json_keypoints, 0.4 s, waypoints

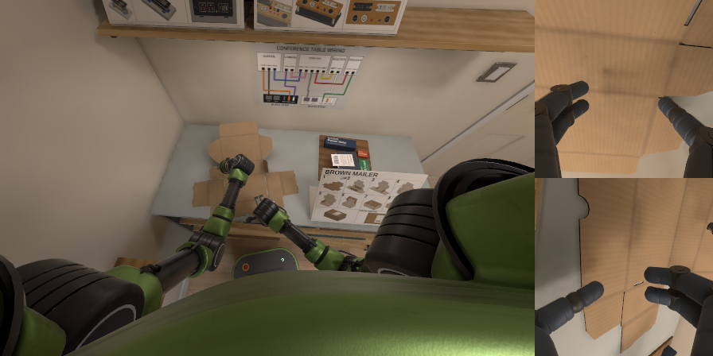R 386 -34 49, 67 9 -74, 72 15 67, 40, tips 0 -29 129, 12 28 131, -12 28 131. L 624 82 78, 56 -2 -83, 4 100 0, 78, tips 0 48 146, 12 -47 147, -12 -47 147. Base. Camera 96 -13 892, 46 -8 -89, -18 -98 0
{"right": {"points": [306.2, -44.3, 137.2, 364.7, -38.5, 28.4, 408.2, -29.6, 68.8], "thumb": [0.0, -29.0, 129.5], "index": [11.5, 28.1, 130.6], "middle": [-11.5, 28.3, 130.7]}, "left": {"points": [557.4, 84.9, 177.9, 626.4, 131.2, 78.4, 622.4, 33.2, 78.4], "thumb": [0.0, 48.2, 145.9], "index": [11.5, -46.8, 146.7], "middle": [-11.5, -47.3, 146.9]}, "base": [0.0, 0.0, 0.000]}

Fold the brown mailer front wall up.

{"right": {"points": [293.4, -10.5, 117.2, 351.3, -8.6, 7.9, 395.6, -7.4, 47.7], "thumb": [0.0, -29.2, 129.6], "index": [11.5, 28.3, 130.5], "middle": [-11.5, 28.0, 130.6]}, "left": {"points": [556.9, 85.1, 177.7, 625.9, 132.6, 78.2, 621.8, 32.2, 78.1], "thumb": [0.0, 49.1, 146.5], "index": [11.5, -47.6, 146.9], "middle": [-11.5, -48.8, 146.8]}, "base": [-0.1, 0.0, 0.000]}
